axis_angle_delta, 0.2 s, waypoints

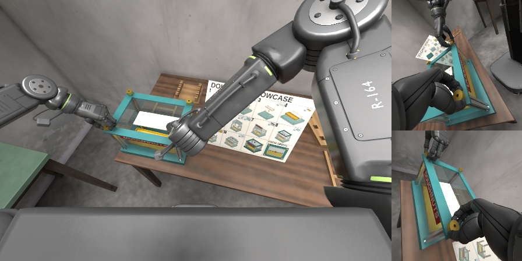R 362 72 209, 0 1 -100, 90 43 0, 18, tips 12 24 105, 20 55 105, 5 54 105, -8 34 49, -17 33 44. L 418 335 206, 0 1 -100, -6 100 1, 18, tips 13 -23 104, 20 -53 106, 5 -55 105, -8 -34 49, -18 -33 44. Base. Head 0 58. Camera 122 2 666, 52 0 -85, 0 -100 0

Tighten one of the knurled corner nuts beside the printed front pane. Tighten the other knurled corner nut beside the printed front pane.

right position: -0.2 -0.1 0.1; rotation: -0.11 -0.03 -0.99 3.4; gripper: 0.4; thumb: 0.3 1.6 -0.5; index: -0.1 -0.6 -0.2; middle: 0.0 -0.6 -0.3; ring: -0.1 0.1 -0.2; little: 0.0 0.0 0.0
left rotation: 0.00 0.03 -1.00 19.5; gripper: 0.3; thumb: 0.1 -1.6 -0.5; index: -0.1 0.8 -0.3; middle: 0.0 0.7 -0.2; ring: -0.1 -0.1 -0.1; little: 0.0 -0.1 -0.1
base: 0.0 0.0 0.0
